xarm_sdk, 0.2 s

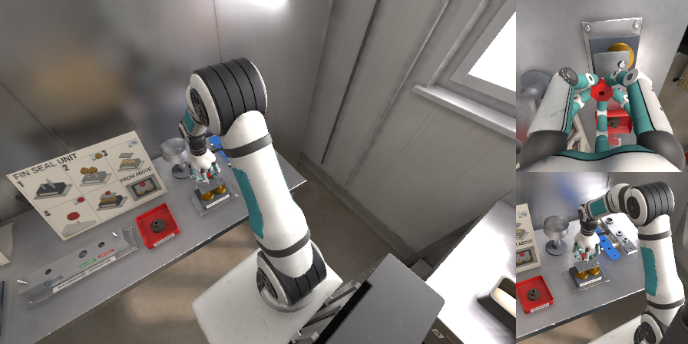R 572 -44 125, 0 0 -100, -46 89 0, 30, tips 0 -23 146, 21 -8 145, 13 18 145, -14 19 146, -22 -7 146. Camera 2 139 831, 49 -40 -77, -63 -78 0
arm.set_servo_cartesian([571.7, -44.3, 125.1, -180.0, 0.0, -152.8])
arm.set_gripper_position(162)
arm.move_thumb(0.0, -23.2, 145.5)
arm.move_index(20.8, -7.6, 145.2)
arm.move_middle(12.9, 18.3, 145.4)
arm.move_ring(-13.8, 19.1, 145.9)
arm.move_little(-21.5, -7.3, 145.8)

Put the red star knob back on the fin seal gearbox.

arm.set_servo_cartesian([570.7, -44.4, 116.3, -179.9, 0.0, -152.8])
arm.set_gripper_position(83)
arm.move_thumb(0.0, -2.7, 133.3)
arm.move_index(-4.3, 2.8, 128.2)
arm.move_middle(-2.8, -4.0, 128.4)
arm.move_ring(1.4, -7.7, 125.9)
arm.move_little(6.7, 2.1, 126.3)
